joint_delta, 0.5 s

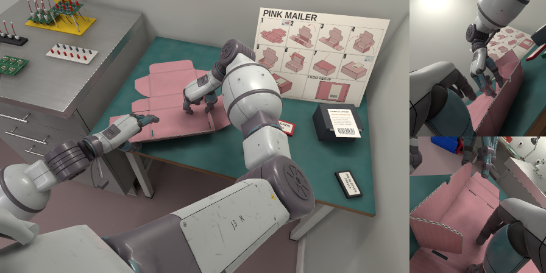R joints 55 33 -44 69 87 -84 -94, 706 -218 23, 10 4 -99, -34 94 1, 23, tips 21 28 153, 22 88 154, 8 54 93. L joints 10 19 -40 117 -19 -34 26, 544 -81 60, 58 -22 -79, -66 44 -61, 56, tips 21 -6 153, 21 -111 155, 9 -54 93. Torso joints 548. Base. Camera 103 -371 740, 56 12 -82, 21 -98 0

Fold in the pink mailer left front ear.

R500497499492497503494484t500505499i500496500m500499492 L748625350438877539350501t500501500i500500500m500500501 T499 B500500500
